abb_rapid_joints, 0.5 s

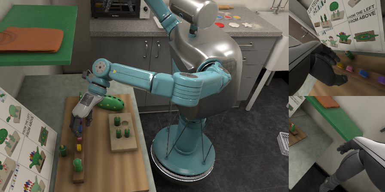R joints 153 37 -79 98 -79 106 -116, 460 -155 348, 0 0 -100, 100 0 0, 96, tips 15 -12 123, 21 106 124, 4 106 125. L joints 133 39 -116 86 68 -86 95, 670 331 102, 8 8 -99, -65 -75 -11, 43, tips 15 -18 124, 21 -75 126, 4 -75 126. Torso joints 153. Base. Camera 643 907 720, -24 -73 -63, -97 25 8
T_ROB_R: MoveAbsJ [153.4,36.5,-78.6,98.4,-79.0,105.9,-115.8], vmax, fine, tool0;
T_ROB_R: g_MoveTo 96.0;
T_ROB_R: Set_thumb [15.0,-12.0,123.1];
T_ROB_R: Set_index [21.2,105.6,124.3];
T_ROB_R: Set_middle [4.0,106.3,125.3];
T_ROB_L: MoveAbsJ [133.4,39.0,-115.8,86.3,67.7,-85.6,94.9], vmax, fine, tool0;
T_ROB_L: g_MoveTo 42.7;
T_ROB_L: Set_thumb [14.6,-17.8,124.5];
T_ROB_L: Set_index [20.9,-75.5,125.9];
T_ROB_L: Set_middle [3.9,-75.5,125.5];
Set_torso [153.0];
Set_base [0.0,0.0,0.0];

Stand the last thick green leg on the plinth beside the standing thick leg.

T_ROB_L: MoveAbsJ [125.5,32.3,-114.5,63.8,64.2,-74.4,82.0], vmax, fine, tool0;
T_ROB_L: Set_thumb [14.8,-17.4,124.5];
T_ROB_L: Set_index [20.9,-75.6,125.9];
T_ROB_L: Set_middle [3.9,-75.2,125.5];
Set_base [-0.1,0.0,0.0];
